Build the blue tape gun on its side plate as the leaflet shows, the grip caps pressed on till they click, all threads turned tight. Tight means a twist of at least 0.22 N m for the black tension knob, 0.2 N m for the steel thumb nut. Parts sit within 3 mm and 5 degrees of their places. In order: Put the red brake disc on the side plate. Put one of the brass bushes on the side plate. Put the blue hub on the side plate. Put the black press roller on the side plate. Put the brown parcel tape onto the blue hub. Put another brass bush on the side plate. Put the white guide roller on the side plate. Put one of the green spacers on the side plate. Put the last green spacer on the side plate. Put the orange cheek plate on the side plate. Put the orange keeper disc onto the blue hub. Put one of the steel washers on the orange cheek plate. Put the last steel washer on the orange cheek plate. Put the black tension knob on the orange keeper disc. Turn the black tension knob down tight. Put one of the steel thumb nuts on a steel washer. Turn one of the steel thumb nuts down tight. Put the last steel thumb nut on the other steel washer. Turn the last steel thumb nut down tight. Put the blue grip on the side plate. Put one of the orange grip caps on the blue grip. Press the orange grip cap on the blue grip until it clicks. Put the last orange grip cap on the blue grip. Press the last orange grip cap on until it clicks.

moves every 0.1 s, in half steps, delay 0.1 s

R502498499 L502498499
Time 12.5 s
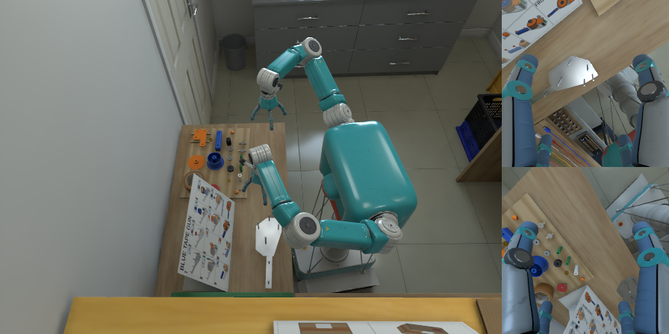C556 R504785508499600500515500401126t500427623i572500623m500572623r428500623e550746563 L496794422500600500485500599126t500573623i573500623m500427623r427500623e526752358

B500500504
B500500514
B500500528
B500501543
B501502554
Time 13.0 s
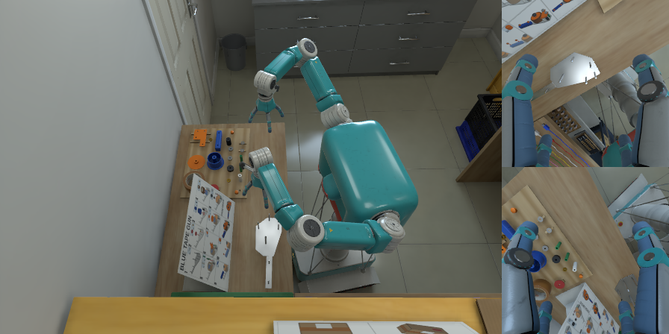C556 R500785502499600499522500403126t500427623i572500623m500572623r428500623e540746560 L497794416500600500478500598126t500573623i573500623m500427623r427500623e532752353

R496498497 L499498498 B501503562
B501505570
B501507574
B501509572
L500498500 B501511571
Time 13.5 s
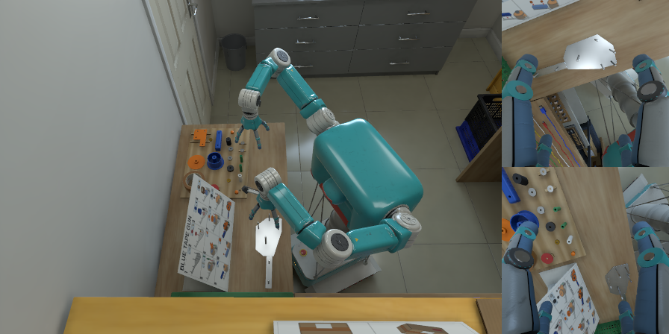C556 R485785479500600500544500410126t500427623i572500623m500572623r428500623e515746547 L502794395500600500457500590126t500573623i573500623m500427623r427500623e548752343

B501514567
B502516561
B503518553
B503520538
R501498502 B503521521
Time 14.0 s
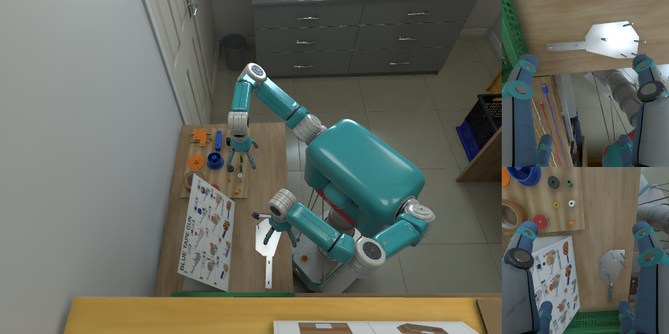C556 R476785453500600500564500423126t500427623i572500623m500572623r428500623e488746525 L513794375500600500437500577126t500573623i573500623m500427623r427500623e570752335

B502522509
hold
hold
hold
hold
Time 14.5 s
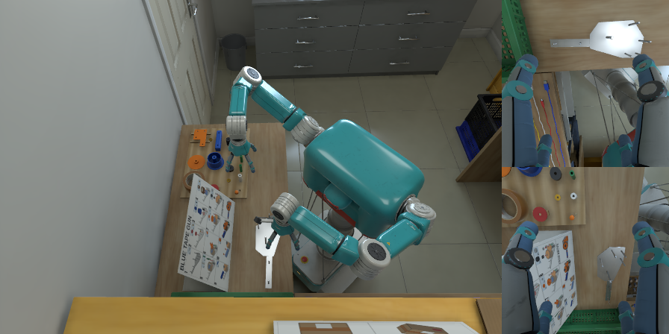C556 R475785450500600499566500425126t500427623i572500623m500572623r428500623e484746521 L514794373500600500435500576126t500573623i573500623m500427623r427500623e574752334

R501498502
hold
hold
hold
R489512508500502500500t500502500i499500500m500499500r501500500 L518498486 B500500500
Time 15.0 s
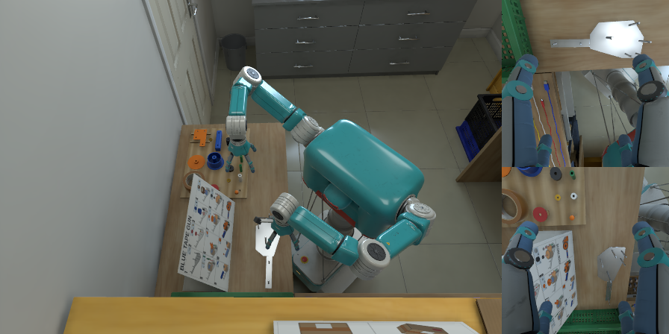C556 R475785450500600499566500424126t500427623i572500623m500572623r428500623e484746521 L513794373501600500435500576126t500573623i573500623m500427623r427500623e574752334

R476528515t500510500i490500500m500490500r510500500 L536498470
R466540520500504500500t500512500i488500500m500488500r512500500 L554496452
R457550525500506500500t500511500i489500500m500489500r511500500 L564498442
R448562530500506500500t500507499i490500499m500490499r510500499 L575498431
R442568532500506500500t500506500i489500500m500489500r511500500 L582498428
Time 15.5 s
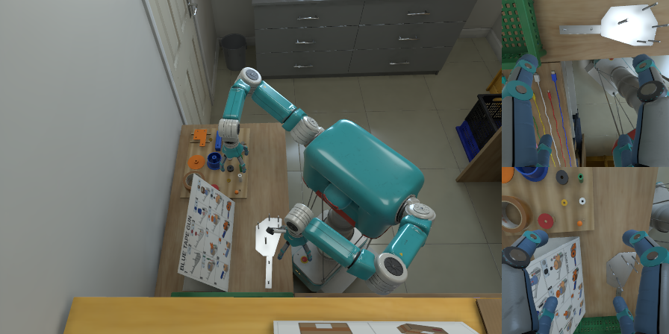C556 R466796455500600499563500422106t500440623i560500624m500560624r440500624e484750524 L526794361500600500435500576126t500573623i573500623m500427623r427500623e583752324

R439570534500508500500t500505500i489500500m500489500r511500500 L584496424
R439570534501508502500t500506500i488500500m500488500r512500500 L583498425
R440574532501506502500t500507500i489500500m500489500r511500500 L579498427
R444576527500506500500t500508500i490500500m500490500r510500500 L573498432
R450582522498508501500t500508500i495500500m500495500r505500500 L564496442500500500500e581502478
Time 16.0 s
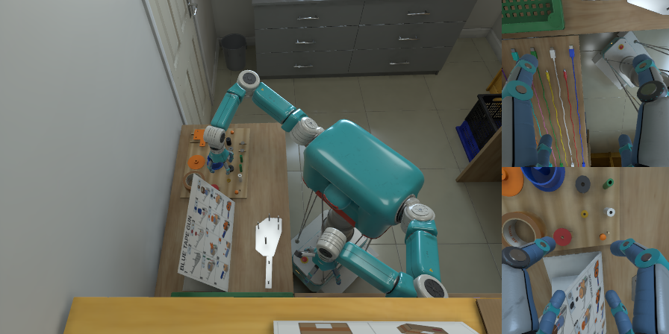C556 R449816463500600500558500418081t500450623i544500623m500544623r456500623e483756527 L547794341500600500435500576126t500573623i573500623m500427623r427500623e608755308

R457586513499508503500t500508500i496500500m500496500r504500500 L554496452
R465590502501506502500t500508500e474508468 L542496464
R472592494500506500500t500507499i485500497m500485497r515500497e470508459 L531498473
R476586492500506500500t500503500i499500500m500499500r501500500e470514459 L517498484
R481580494501506502500i502500500m500502500r498500500e473516462 L507498496
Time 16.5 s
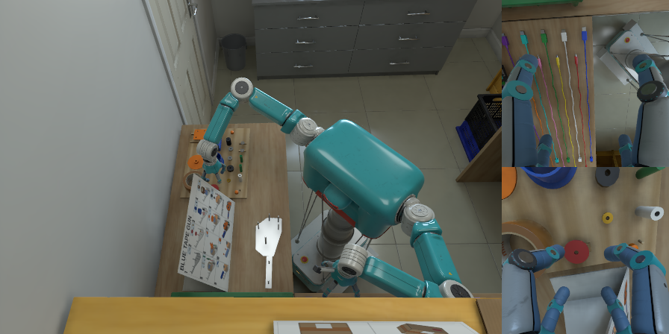C556 R439841465501600500552500415059t500461623i534500622m500534622r466500622e477759521 L559794330500600500435500576126t500573623i573500623m500427623r427500623e625756304

R486568494499506503500
R487556493498506501500
R490544494
R494532497500502500500
R498516496
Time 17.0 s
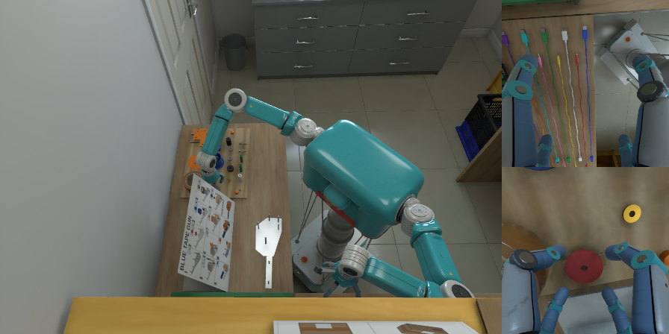C556 R435858463500600500549500413064t500461623i538500623m500538623r462500623e471764512 L559794330500600500435500576126t500573623i573500623m500427623r427500623e626756304

hold
hold
R501496502
hold
hold
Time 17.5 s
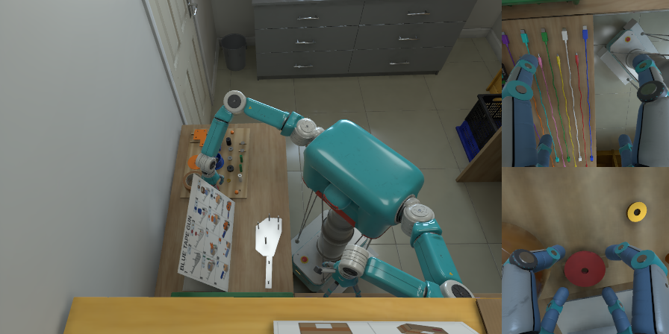C556 R434859462500600500548500412064t500461623i538500623m500538623r462500623e470765511 L559794330500600500435500576126t500573623i573500623m500427623r427500623e625756304

R503494501
L503494501
hold
R500496500
L501498502
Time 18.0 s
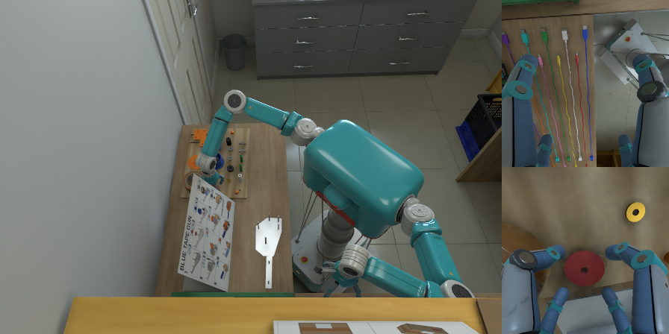C556 R435859462500600500548500412064t500461623i538500623m500538623r462500623e470765511 L560793330500600500435500576126t500573623i573500623m500427623r427500623e626756304

hold
R500498500
R498498496
R497502495
R499506498
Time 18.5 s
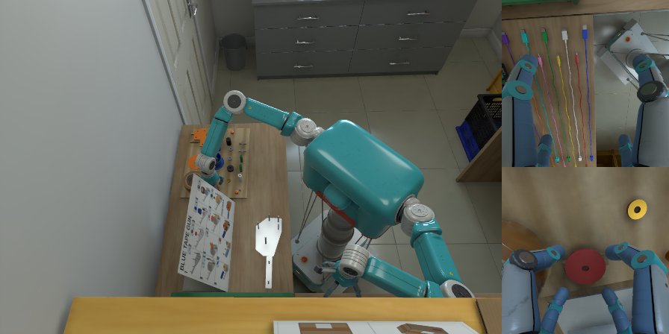C556 R434859462500600500548500412064t500461623i538500623m500538623r462500623e470765510 L560793330500600500435500576126t500573623i573500623m500427623r427500623e626756304

R500510500
R501512502
R501510502
R501508502
R501506502
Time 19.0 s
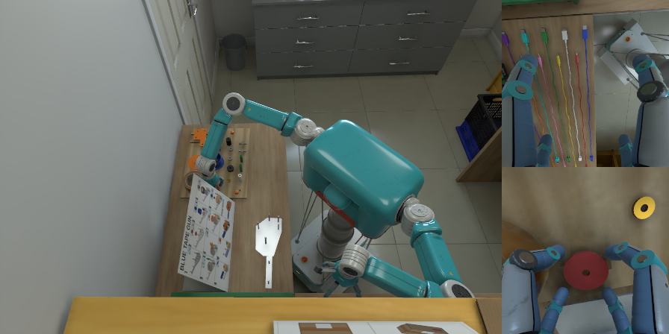C556 R434862461500600500548500412064t500461623i538500623m500538623r462500623e469767509 L560793330500600500435500576126t500573623i573500623m500427623r427500623e626756304

hold
hold
hold
Rt500505500i495500500m500495500r505500500
hold
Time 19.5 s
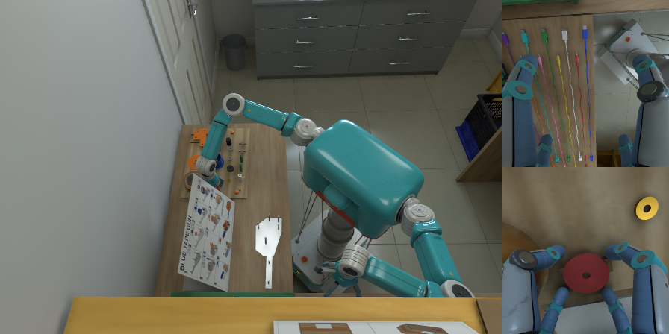C556 R434863461500600500548500412064t500461623i538500623m500538623r462500623e469767509 L560793330500600500435500576126t500573623i573500623m500427623r427500623e626756304

Rt500505500i495500500m500495500r505500500
Rt500505500i495500500m500495500r505500500
Rt500505500i495500500m500495500r505500500
Rt500505500i495500500m500495500r505500500
Rt500506500i495500500m500495500r505500500
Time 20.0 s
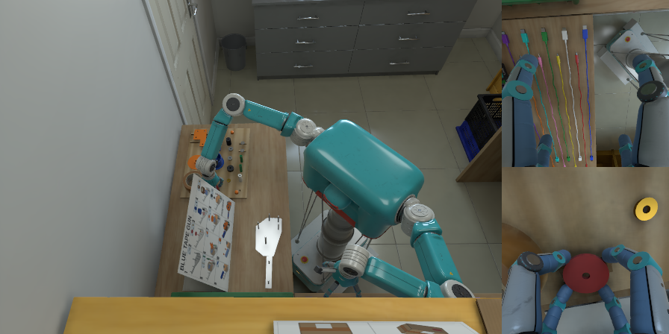C556 R434863462500600500548500412048t500470623i534500623m500531623r469500623e469767509 L560793330500600500435500576126t500573623i573500623m500427623r427500623e626756304

Rt500501500i494500500m500499500r505500500
Rr502500500
Ri493500499r500500499
Ri493500499
Ri492500499r499500500
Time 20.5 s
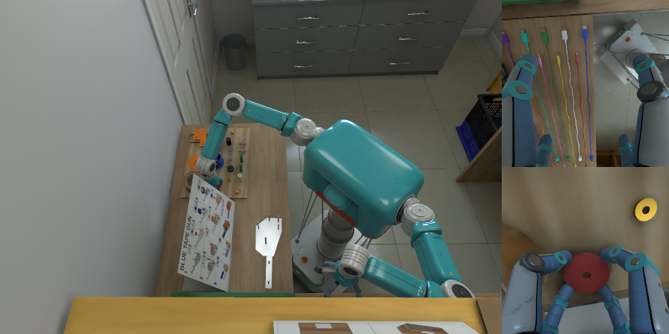C556 R434863462500600500548500413047t500470624i532500624m500531623r471500623e469767509 L560793330500600500435500576126t500573623i573500623m500427623r427500623e626756304

hold
hold
Ri492500499
hold
Ri492500499
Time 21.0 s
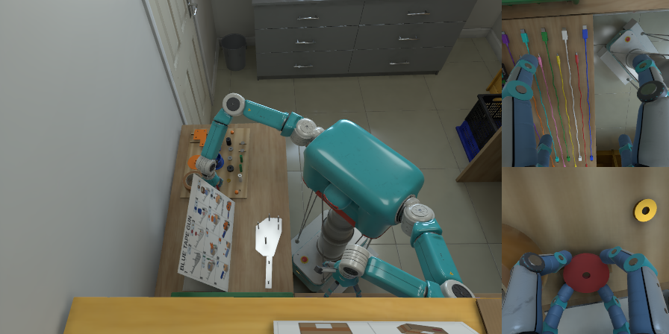C556 R434863462500600500549500413047t500470624i531500624m500531623r470500623e469767509 L560793330500600500435500576126t500573623i573500623m500427623r427500623e626756304

Rt500504499i493500498m500496499r504500499
Rt500509497i485500494m500488496r511500496
Rt500514495i478500491m500481493r518500493
R501486497498504501500t500515494i475500489m500479491r519500492
R504466500498508501500i476500490m500480492
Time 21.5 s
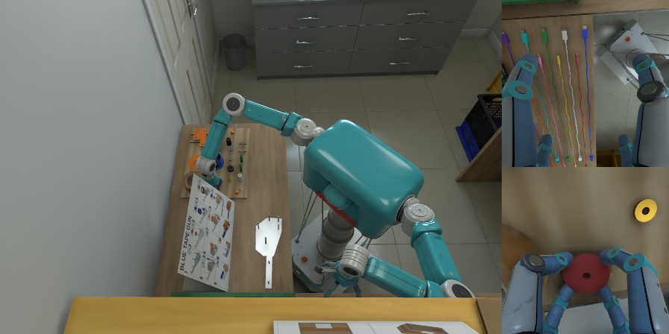C556 R434863462500600500548500412043t500472623i529500624m500529623r473500622e469767509 L560793330500600500435500576126t500573623i573500623m500427623r427500623e626756304

R517444502500514500500r518500493e517472523
R537432510501522502500i477500491
R561432513501530502500
R583440513500536500500
R598452501499538498500
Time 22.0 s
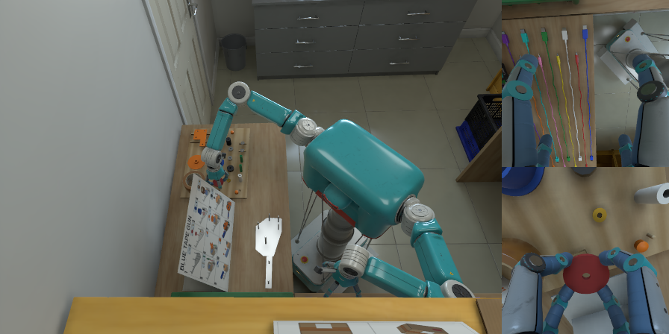C556 R444848464499600500530500405043t500473623i529500623m500529622r473500622e475761518 L560793330500600500435500576126t500573623i573500623m500427623r427500623e626756304

R603464485499538498500
R600474466502538499500
R592480447502538499500
R580486429500538500500e472476438
R564490415500538500500e464470410
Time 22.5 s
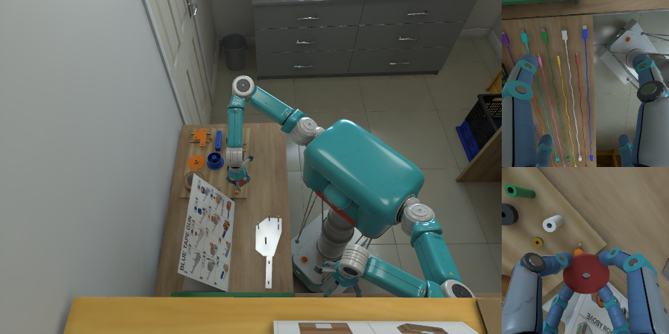C556 R470840455499600500496500400043t500473623i529500623m500529622r473500622e478758522 L560793330500600500435500576126t500573623i573500623m500427623r427500623e626756304

R552492405500538500500e462476393
R545494400499538498500e468480383
R541498397499540498500e475484380
R537496399500538500500e487486380
R539496398500538500500e497490382
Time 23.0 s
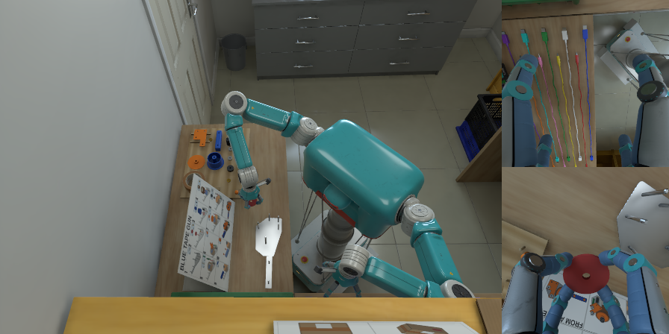C556 R483839428500600500461500408043t500473623i529500623m500529622r473500622e470752493 L560793330500600500435500576126t500573623i573500623m500427623r427500623e626756304

R538496396498538501500e506492386
R537496399498538501500
R537496406498534501500
R532502418500530500500
R527508431500526500500
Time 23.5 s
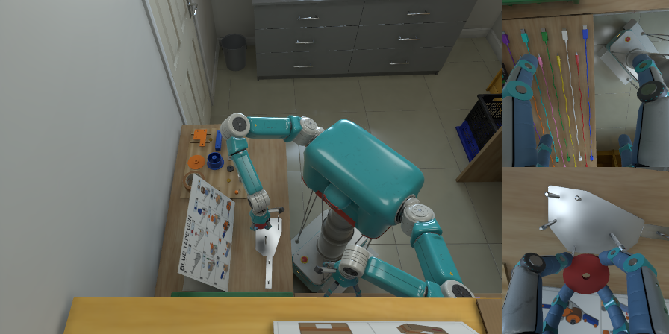C556 R493839401500600500433500426043t500473623i529500623m500529622r473500622e472750463 L560793330500600500435500576126t500573623i573500623m500427623r427500623e626756304

R520518449498522501500
R513524468498518501500
R506522486498510501500
hold
hold
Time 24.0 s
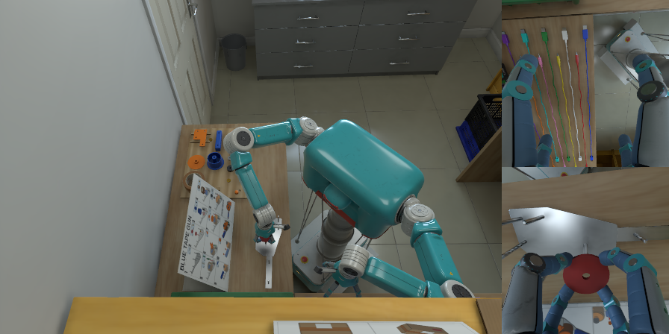C556 R497845391500600500422500437043t500473623i529500623m500529622r473500622e475755450 L560794330500600500435500576126t500573623i573500623m500427623r427500623e626756304

R501496502500500500500
hold
R501498502
Re504494498
hold
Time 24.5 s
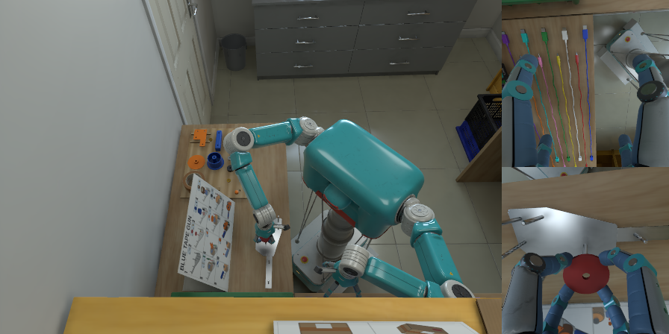C556 R497845391500600500422500437043t500473623i529500623m500529622r473500622e475755450 L560794330500600500435500576126t500573623i573500623m500427623r427500623e626756304

hold
hold
R504498503
R506498503
R504500503
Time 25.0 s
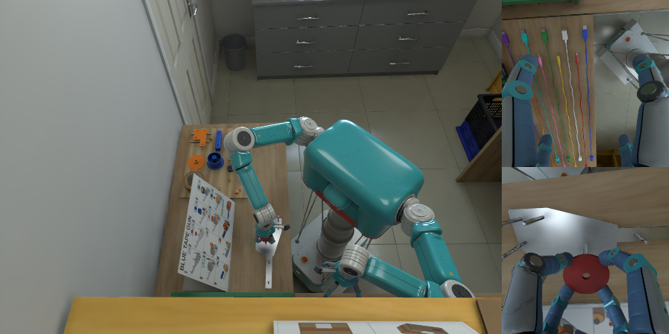C556 R497845391500600500422500437043t500473623i529500623m500529622r473500622e476754449 L560794330500600500435500576126t500573623i573500623m500427623r427500623e626756304

R501504502
R501506502
R503506501
R503504501
R500504500
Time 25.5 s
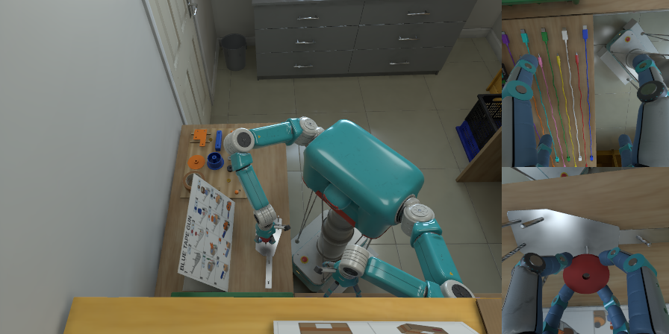C556 R498847391500600500422500437043t500473623i529500623m500529622r473500622e475755449 L560793330500600500435500576126t500573623i573500623m500427623r427500623e626756304

R500506500
R501508502
R503510501
R503508501
R501506502
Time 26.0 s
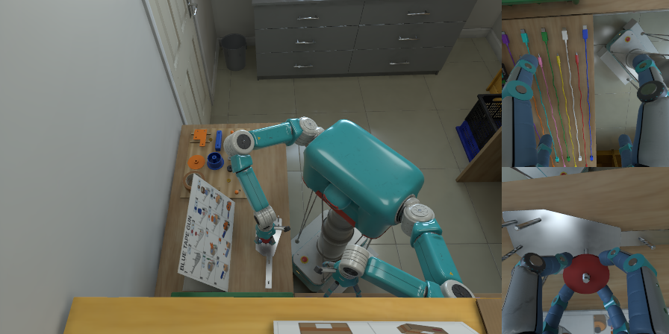C556 R498849391500600500422500437043t500473623i529500623m500529622r473500622e475756448 L560793330500600500435500576126t500573623i573500623m500427623r427500623e626756304

R501498502
R501496502
hold
hold
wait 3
R498498501
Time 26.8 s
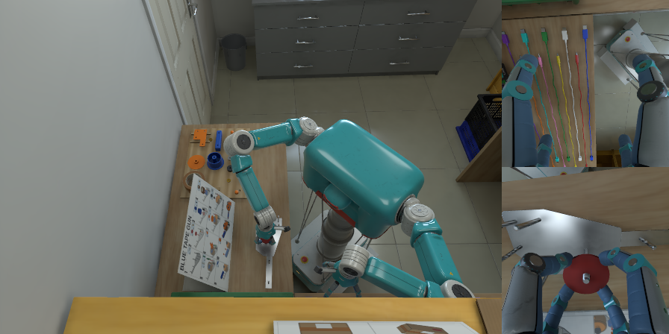C556 R498849391500600500422500437043t500473623i529500623m500529622r473500622e475757448 L560794330500600500435500576126t500573623i573500623m500427623r427500623e626756304

R498500501
R500500500
R502500499
R504500500
hold
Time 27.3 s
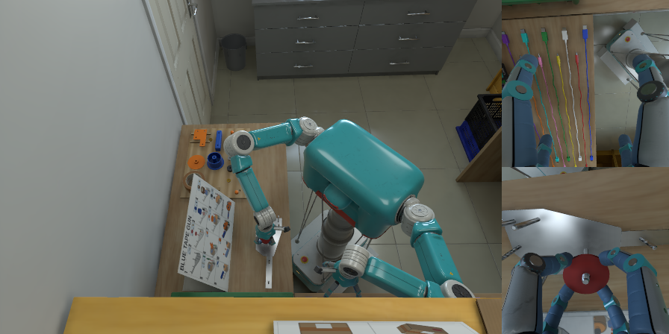C556 R497850391500600500422500437043t500473623i529500623m500529622r473500622e475757448 L560793330500600500435500576126t500573623i573500623m500427623r427500623e626756304

R504500503
R502500504i478501491m501480492r519501493
Ri478501491m501480492r519501493
R499498503i478501491m501480492r518501493
R498500501i478501491m501480492r518501493
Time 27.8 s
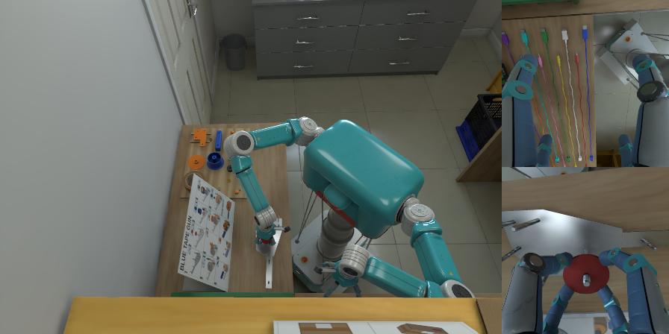C556 R498850392500600500422500437043t500473623i529500623m500529622r473500622e475757448 L560794330500600500435500576126t500573623i573500623m500427623r427500623e626756304

R500500500i478501491m501480492r518501493
Ri478501491m501480492r519501493
Ri478501491m501480492r519501493
Ri478501491m501480492r519501493
Ri478501491m501480492r519501493
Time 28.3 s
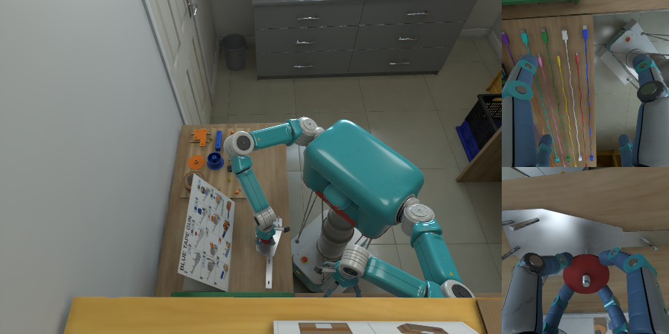C556 R497851391500600500422500437043t500473623i529500623m500529622r473500622e475757448 L560793330500600500435500576126t500573623i573500623m500427623r427500623e626756304

R503502501i478501492m501480493r519501493
R503518501i478501492m501480493r519501493
R501536502i478501492m501480493r519501493
R501546502i478501491m501480492r518501493
R500548500i478501491m501480492r518501493
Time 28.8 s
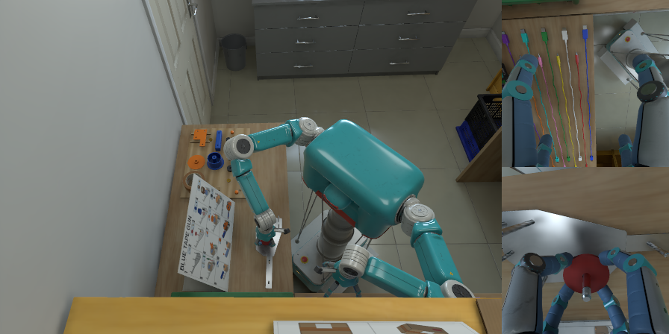C556 R497856391500600500422500437043t500473623i529500624m500529623r473500622e475760446 L560794330500600500435500576126t500573623i573500623m500427623r427500623e626756304

R500540500i478501491m501480492r518501493
R503528501i478501491m501480492r518501493
R501512502i478501491m501480492r518501493
Ri478501491m501480492r519501493
R501498502i478501491m501480492r519501493
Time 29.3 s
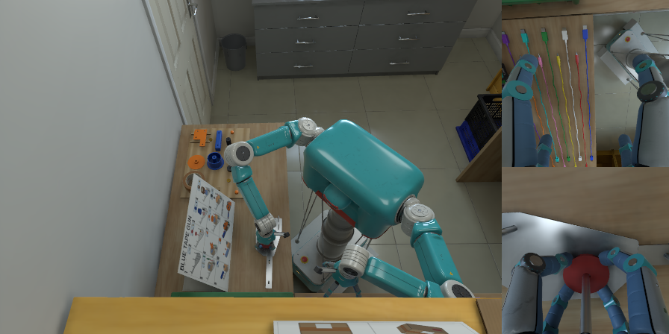C556 R497865391500600500422500437043t500473623i529500623m500529623r473500622e474767443 L560793330500600500435500576126t500573623i573500623m500427623r427500623e626756304

Ri478501491m501480492r519501493
Ri478501491m501480492r519501492
Ri478502491m502480492r519502492
Ri478502491m502480492r519502492
Ri478502491m502480492r519502492
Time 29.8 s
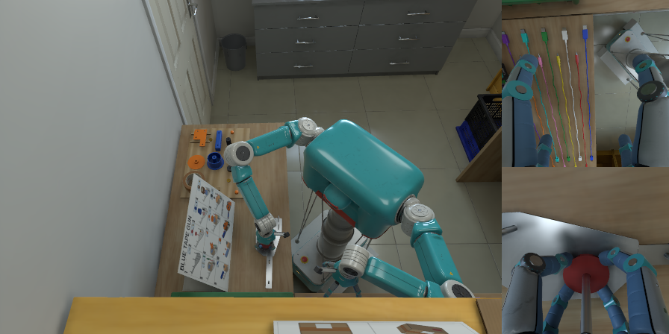C556 R498865391500600500422500437043t500473623i529500623m500529623r473500622e474767444 L560794330500600500435500576126t500573623i573500623m500427623r427500623e626756304

Ri478502491m502480492r519502492
Ri478502491m502480492r519502492
Ri478502491m502480492r519502492
Ri479502492m502481493r518502493
Rt500507498i490501497m501490497r509501497
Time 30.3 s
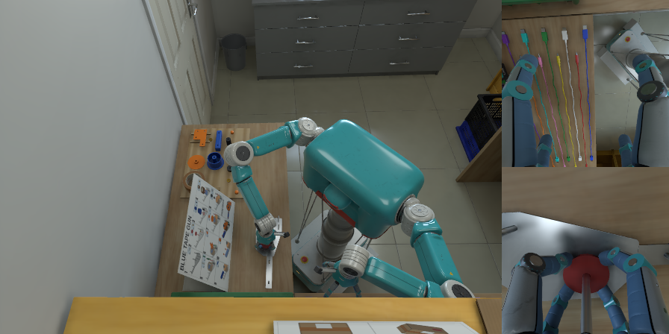C556 R498865391500600500422500437043t500473623i529500623m500529623r473500622e474767444 L560794330500600500435500576126t500573623i573500623m500427623r427500623e626756304

R503498501500498500500t500499500i500500501m500500501r500500501
R503494501t500498500i502500500m500502500r499500500
R501486502500502500500t500497500i503500500m500503500r498500500
R501484502t500497499i503500499m500503499r497500499
Rt500493500i507500499m500507500r492500500
